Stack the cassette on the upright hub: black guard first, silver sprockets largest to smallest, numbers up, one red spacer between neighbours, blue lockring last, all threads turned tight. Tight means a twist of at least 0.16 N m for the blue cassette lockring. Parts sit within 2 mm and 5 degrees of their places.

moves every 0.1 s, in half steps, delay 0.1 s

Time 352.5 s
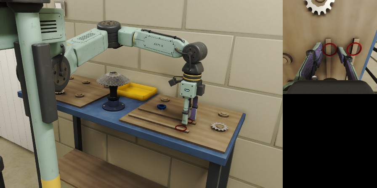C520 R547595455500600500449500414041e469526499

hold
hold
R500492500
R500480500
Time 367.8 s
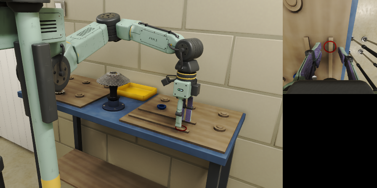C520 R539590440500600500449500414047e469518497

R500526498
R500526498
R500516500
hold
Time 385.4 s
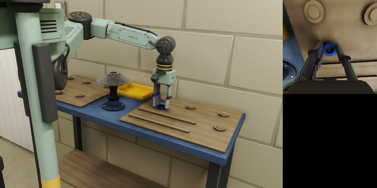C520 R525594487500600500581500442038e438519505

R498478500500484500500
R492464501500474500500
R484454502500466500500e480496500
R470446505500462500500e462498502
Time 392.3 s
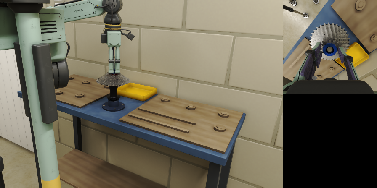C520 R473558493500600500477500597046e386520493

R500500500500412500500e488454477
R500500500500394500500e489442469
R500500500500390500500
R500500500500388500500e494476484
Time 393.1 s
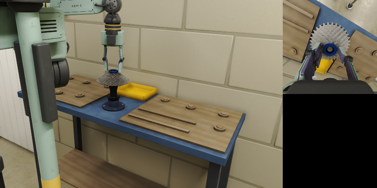C520 R473558493500600500400500497046e383509487

R500500500500390500500e500500500
R500500500500386500500e500498498
R500500500500386500500e500504502
R500500500500388500500e500500500
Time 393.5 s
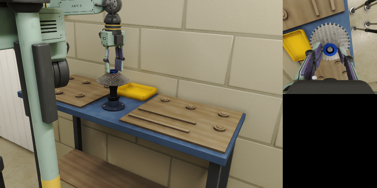C520 R473558493500600500435500424046e383509487

R500500500500390500500e500496498
R500500500500388500500e500504502
R500500500500388500500e500498500
R500500500500386500500e500496498
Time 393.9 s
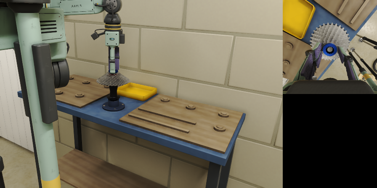C520 R473558493500600500511500401046e383509487

R500500500500388500500e500502502
R500500500498388500500e500500500
R500500500498388500500e500496498
R500500500500388500500e498506502
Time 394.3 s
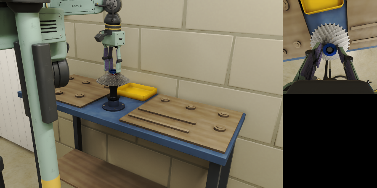C520 R473558493500600500581500442046e384509487

R500500500502388500500e499512506
R500500500500388500500e498500500
R500500500500390500500e500496498
R500500500500386500500e500504502
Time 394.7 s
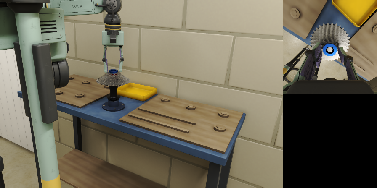C520 R473558493500600500598500520046e384509487

R500500500500396500500e500500500
R500500500500432500500
hold
hold
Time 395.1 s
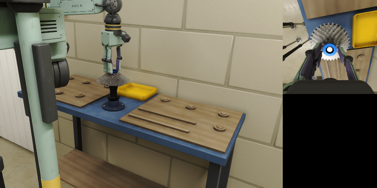C520 R473558493500600500562500579046e384508486

hold
R500500500500500500482
hold
hold
hold
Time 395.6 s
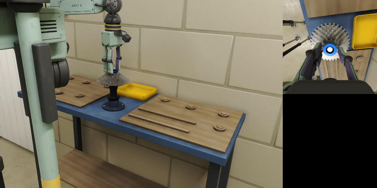C520 R473558493500600500560500580042e384508486

hold
hold
hold
hold
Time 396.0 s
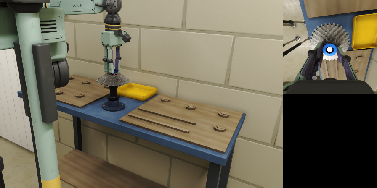C520 R473558493500600500560500580038e384508486

R500500500500524500500
R500500500500566500500
R500500500500596500500
R500500500500604500500e506540522
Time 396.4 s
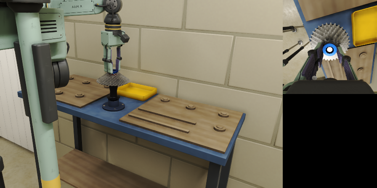C520 R473558493500600500576500565038e384512488

R500500500500606500500e503518510
R500500500500604500500e500496498
R500500500500606500500e500502500
R500500500500606500500e500500500
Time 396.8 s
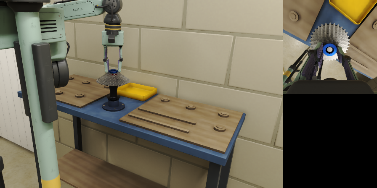C520 R473558493500600500600500493038e385517491

R500500500500606500500e500500500
R500500500500604500500e500500500
R500500500500608500500e500498498
R500500500500608500500e500504502
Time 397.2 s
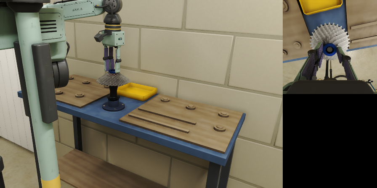C520 R473558493500600500566500425038e385517491

R500500500500606500500e500500500
R500500500500606500500e500498500
R500500500500606500500e502502502
R500500500500604500500e500496498
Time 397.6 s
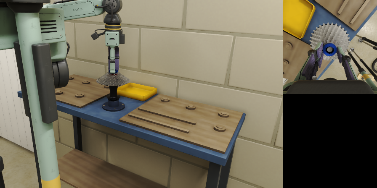C520 R473558493500600500493500400038e385517491

R500500500500606500500e500502500
R500500500500608500500e500500500
R500500500500606500500e500500500
R500500500500606500500e500502502
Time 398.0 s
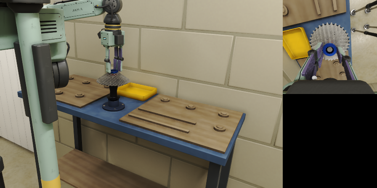C520 R473558493500600500425500434038e385517491

R500500500500606500500e500496498
R500500500500604500500e500500500
R500500500500604500500e500500500
R500500500500604500500e500500500
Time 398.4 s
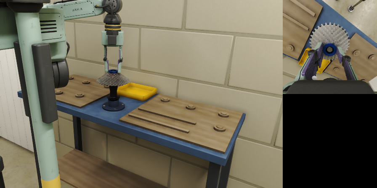C520 R473558493500600500400500507038e385517491

R500500500500606500500e500504502
R500500500500606500500e502508504
R500500500500606500500e502506504
R500500500500608500500e505524512
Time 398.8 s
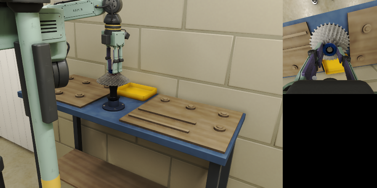C520 R473559493500600500433500574038e385518492

R500500500500582500500
R500500500500540500500
hold
hold
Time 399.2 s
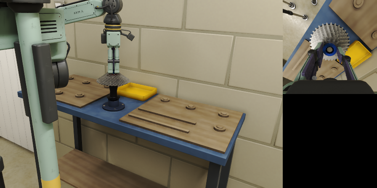C520 R473559493500600500485500599038e386523494

R500500500500500500510
R500500500500500500508
hold
hold
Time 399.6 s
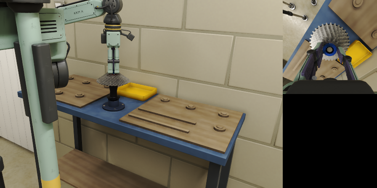C520 R473559493500600500485500599045e386523494

R500500500500492500500
R500500500500454500500e491472487
R500500500500412500500e486450475
R500500498500390500500e485440469
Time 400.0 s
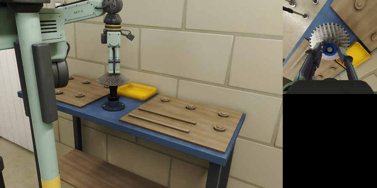C520 R473559493500600500472500596046e386521493

R500500500500388500500e489442469
R500500500500390500500e492464479
R500498500500386498500e494478484
R500500500500388498500e498496496
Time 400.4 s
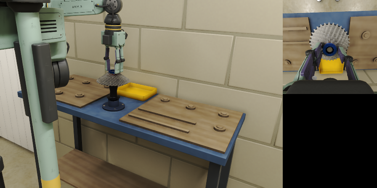C520 R473559493500600500411499545046e384510487

R498500500500388500500e500504502
R500500500500390500500e500500500
R500500500500388500500e500500500
R500500500500388500500e500504502
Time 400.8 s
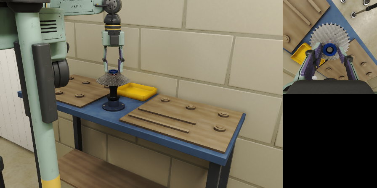C520 R473559493500600500406500465046e383509487

R500500500500386500500e500496498
R500500500500386500500e500496498
R500500500500388500500e500504502
R500500500500388500500e500506504
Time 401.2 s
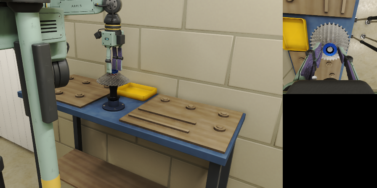C520 R473558493500600501463500407046e383509486

R500500500498388500500e500502502
R500500500500388500500e500500500
R500500500500388500500e500500500
R500500500500388500500e500500500
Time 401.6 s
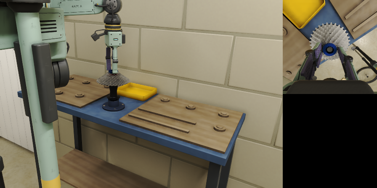C520 R473559493500600500544500410046e384509487

R500500500500386500500e500500500
R500500500500386500500e500500500
R500500500500388500500e500500500
R500500500500386500500e498500500
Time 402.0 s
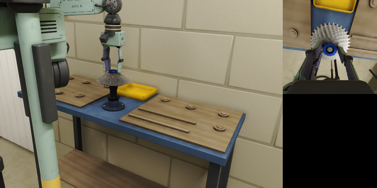C520 R473559493500600500596500471046e384509487

R500500500500394500500e498494496
R500500500500434500500
hold
hold
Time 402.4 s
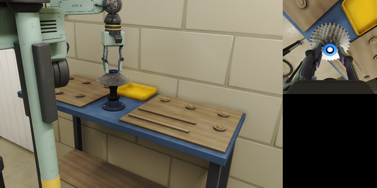C520 R473559493500600500592500540046e384508486

R500500502500500498500
hold
R500500500500500500482
hold
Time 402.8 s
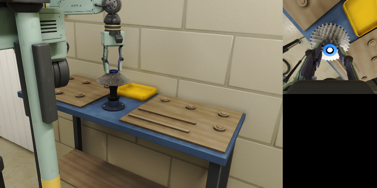C520 R473559493500600500591500541046e383508486

hold
hold
hold
hold
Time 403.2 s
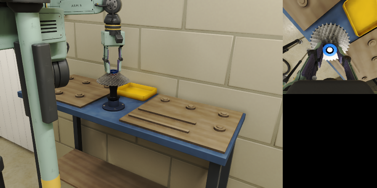C520 R473559493500600500591500541038e383508486

hold
hold
R500500500500508500500
R500500500500546500500
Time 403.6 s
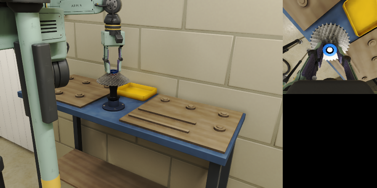C520 R473559493500600500591500541038e383508486

R500500500500588500500
R500500500500608500500e511556531
R500500500500614500500e505526514
R500500500500610500500e503510506
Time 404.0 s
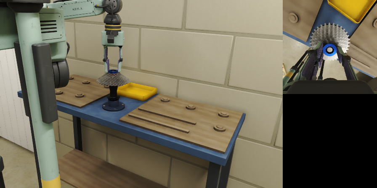C520 R473559493500600500599500488038e385516491

R500500500500610500500e500504502
R500500500500614500500e500500500
R500500500500612500500e500504502
R500500500500612500500e502502502
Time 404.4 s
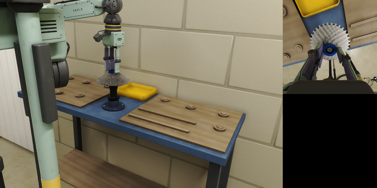C520 R473559493500600500559500419038e385518491

R500500500500612500500e498492496
R500500500500612500500e498500500
R500500500500614500500e500500500
R500500500500614500500e500506502
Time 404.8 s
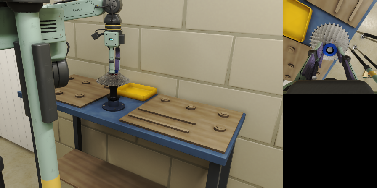C520 R473559493500600500480500402038e385518492

R500500500500612500500e498502500
R500500500500614500500e498492496
R500500500500614500500e496498498
R500500502500612500500e498502500
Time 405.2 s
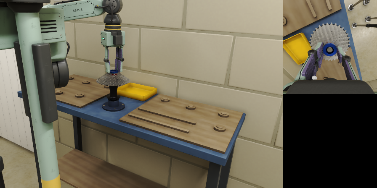C520 R473559493500600500414500449038e385517491

R500500502500614500500e500502500
R500500502500612500500e500508504
R500500500500612500500e502502502
R500500500500612500500e498492496
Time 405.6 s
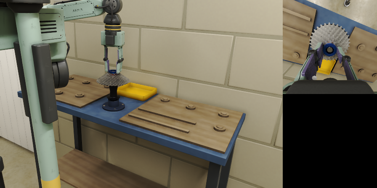C520 R473559493500600500405500530038e385518492

R500500500500614500500e500500500
R500500500500612500500e507526513
R500500500500604500500e512544521
R500500500500568500500
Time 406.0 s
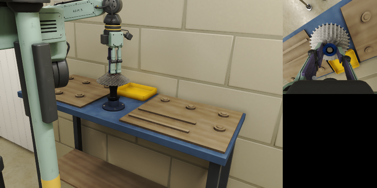C520 R473559493500600500458500591038e385520493

hold
hold
hold
R500500500500500500510
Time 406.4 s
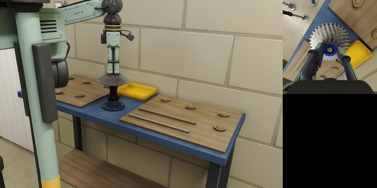C520 R473559493500600500486500599038e387524495

R500500500500500500509
hold
hold
R500500500500476500500
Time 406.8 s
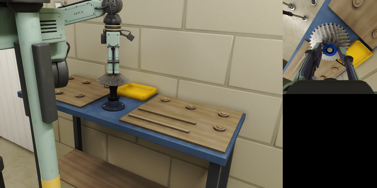C520 R473559493500600500486500599047e387524495

R500500500500432500500e490464483
R500500500500400500500e485446473
R500498500500388500500e487438469
R500498500500388498500
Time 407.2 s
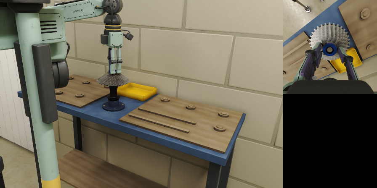C520 R473559493500600500446500584047e385518492

R500500500500388498500
R500500500500388500500e497476486
R500500500500390500500e500498500
R500500500500388500500e500500500
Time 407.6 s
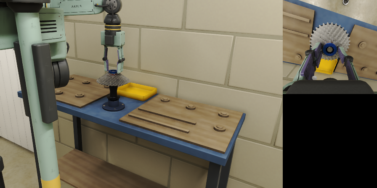C520 R473559493500600500401500517047e383509487

R500500500500386500500e500498498
R500500500500386500500e500504502
R500500500500388500500e500502502
R500500500500390500500e500498500
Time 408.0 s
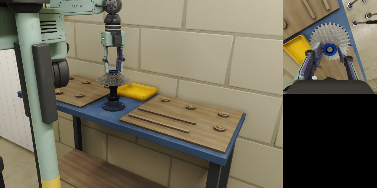C520 R473559493500600500422500438047e384509487

R500500500500388500500e500500500
R500500500500386500500e498500500
R500500500500386500500e498498498
R500500500500390500500e500504502
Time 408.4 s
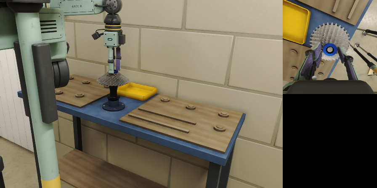C520 R473559493500600500493500400047e384509487

R500500500500390500500e498502500
R500500500500390500500e498498498
R500500500500386500500e498500500
R500500500500388500500e498500500
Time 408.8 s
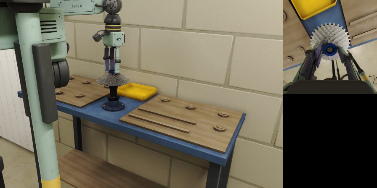C520 R473559493500600500568500427047e384509487

R500500500500386500500e498498498
R500500500500386500500e498504502
R500500500500386498500e501512506
R500500500500412500500e500508504
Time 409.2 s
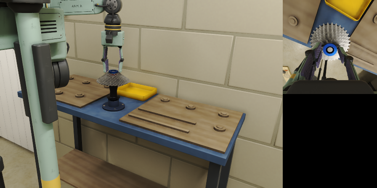C520 R473559493500600500600500501047e384509487

R500500500500458500500
hold
R500500500
hold
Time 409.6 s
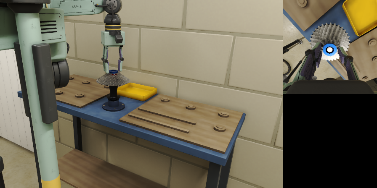C520 R473559493500600500592500540047e383510487

R500500500500500500481
R500500500
hold
hold
hold
